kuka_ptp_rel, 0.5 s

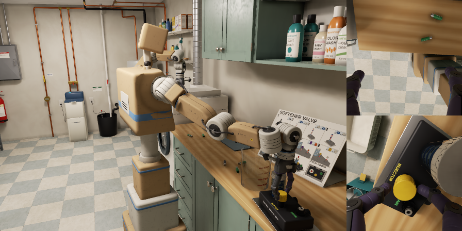R joints 41 51 54 35 -62 -102 -20, 294 -712 105, 0 1 -100, 97 23 0, 41, tips 0 -29 146, 0 28 146. L joints 132 48 -122 106 -84 26 -129, 365 368 275, 0 0 -100, 0 -100 0, 126, tips 0 75 146, 0 -74 147. Torso joints 617. Base. Camera -390 -1352 642, 36 90 -26, 92 -38 -2

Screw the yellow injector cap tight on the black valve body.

R: PTP_REL {A1 -0.08, A2 -0.03, A3 0.36, A4 0.08, A5 -0.40, A6 -0.27, A7 -0.03}
R: GRIP(17.0)
R: SET_thumb({thumb_x 0.0, thumb_y 12.4, thumb_z -2.2})
R: SET_index({index_x 0.0, index_y -13.4, index_z -2.6})
